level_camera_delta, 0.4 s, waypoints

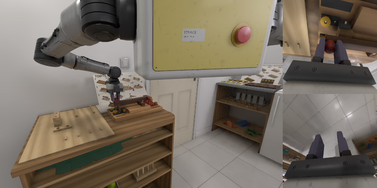R 448 89 824, 0 100 1, -10 -1 99, 35. L -174 243 792, -1 100 -1, 87 1 50, 25. Base. Camera 367, -1 26 97, 100 2 0

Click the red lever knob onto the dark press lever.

R500500500 L500503500501500499475 B500500500
